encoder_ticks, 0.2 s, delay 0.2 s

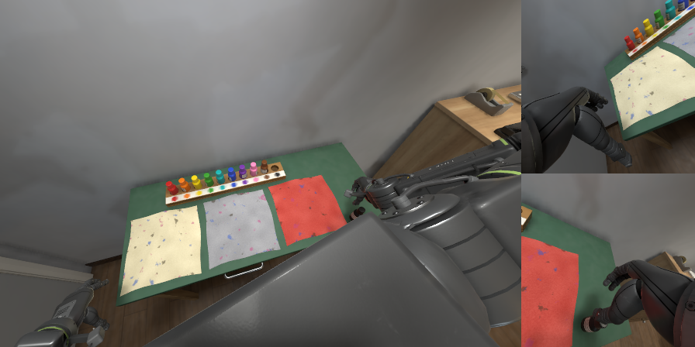R joints 16 107 -83 136 -3 -56 137, 232 -459 936, 0 0 -100, 67 -74 0, 40, tips 12 13 105, 20 65 105, 5 65 105, -8 34 55, -18 33 50. L joints -47 44 13 142 21 -58 31, 299 301 938, 0 0 -100, -100 0 0, 81, tips 13 10 103, 18 -89 104, 3 -90 105, -11 -90 102, -24 -88 86. Torso joints 841. Base. Head -28 55. Camera 114 -35 1500, 51 -27 -82, -47 -88 0
2233,3266,1105,3597,2012,1413,3601,40,12,13,105,20,65,105,5,65,105,-8,34,55,-18,33,50,1518,2548,2198,3662,2285,1384,2406,81,13,10,103,18,-89,104,3,-90,105,-11,-90,102,-24,-88,86,841,0,0,2048,1729,2673

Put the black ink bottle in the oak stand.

2217,3239,1015,3535,1915,1421,3722,39,13,13,105,20,65,105,5,65,105,-8,34,55,-18,33,50,1518,2548,2197,3662,2285,1383,2406,81,13,10,103,18,-89,104,3,-90,105,-11,-90,102,-24,-88,86,841,0,0,2048,1728,2673
